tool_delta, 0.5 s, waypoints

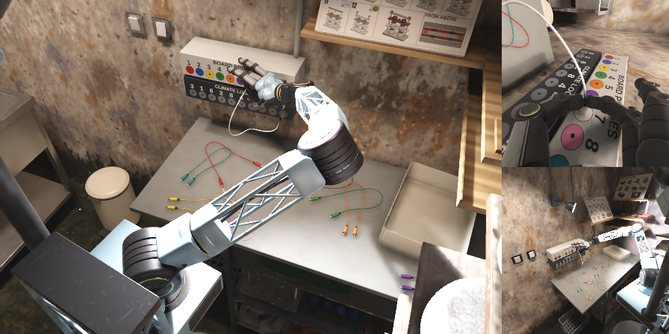R -30 887 1277, -67 34 66, -34 -93 14, 0, tips 0 -14 158, 30 95 176, 0 10 160, -30 95 177. Base. Camera 1239, -1 72 70, 100 2 0

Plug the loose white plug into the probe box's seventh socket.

R500500500500501500523t500487502i500529482m500514500r500523486 B501500500
